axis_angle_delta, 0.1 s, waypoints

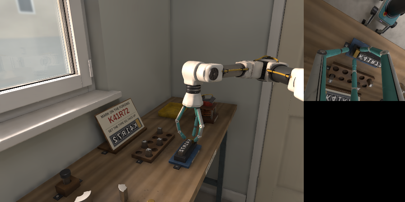R 471 -265 56, 0 5 -100, 5 100 5, 43, tips 0 -27 199, 24 14 200, -25 14 200. Base. Camera 211 502 499, 48 -81 -32, -87 -50 -4

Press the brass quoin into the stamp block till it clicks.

position: 0.0 0.5 1.5; rotation: -1.00 -0.04 0.00 2.5; gripper: 4.2; thumb: 0.0 0.0 0.0; index: 0.0 0.0 0.0; middle: 0.1 0.0 0.0
base: 0.0 -0.1 0.0
